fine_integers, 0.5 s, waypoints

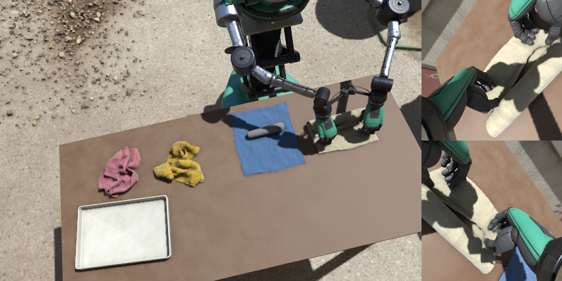R 611 58 824, -19 -5 -98, 95 24 -19, 25, tips 15 26 124, 21 65 125, 4 67 125, -13 66 122, -27 69 110. L 608 228 821, -19 5 -98, -94 27 20, 26, tips 15 -26 124, 21 -67 125, 4 -67 126, -13 -66 122, -27 -68 110. Base. Camera 1146 -445 2154, -42 3 -91, 21 97 -7
61120,5795,82406,-18474,-23846,2347,2455,1512,2641,12423,2082,6488,12507,393,6704,12550,-1265,6621,12192,-2731,6891,10957,60843,22782,82120,18162,-23991,-2408,2606,1492,-2594,12430,2114,-6688,12516,372,-6712,12553,-1254,-6590,12185,-2745,-6752,10960,0,0,0

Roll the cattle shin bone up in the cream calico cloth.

61658,5946,82421,-18565,-23944,2211,2421,1504,2655,12441,2074,6702,12493,375,6693,12562,-1262,6660,12186,-2773,6853,10983,61448,22605,82205,18232,-24082,-2285,2405,1492,-2748,12439,2114,-6588,12516,377,-6677,12564,-1275,-6707,12205,-2734,-6846,10960,-9,2,1
